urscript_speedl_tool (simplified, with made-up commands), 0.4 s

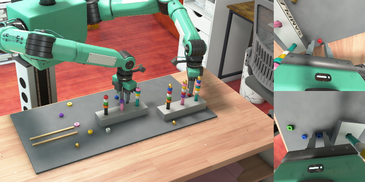R -17 1012 1470, 0 100 0, 70 0 -72, 25. L 286 983 1552, -1 100 -1, 3 1 100, 35. Camera 1035, 2 54 84, 100 -4 0

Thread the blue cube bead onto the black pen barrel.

right: speedl(in_tool([-0.001, 0.000, 0.001, 0.00, 0.01, 0.00]), a=5)
right: rq_move(205)
left: speedl(in_tool([0.000, 0.000, 0.000, 0.00, 0.00, 0.00]), a=5)
left: rq_move(175)
